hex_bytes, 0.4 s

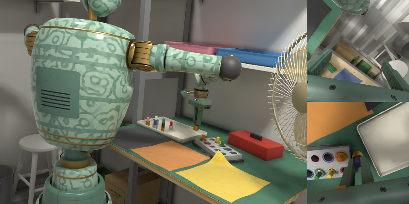R 239 411 1465, -1 100 1, -49 -2 87, 13. L -323 286 1632, 0 100 0, -95 0 33, 110. Base. Camera 519, 2 22 97, 100 -8 0

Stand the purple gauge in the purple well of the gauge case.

7F848E80980B7EF949FFF800800800800800800000800800800
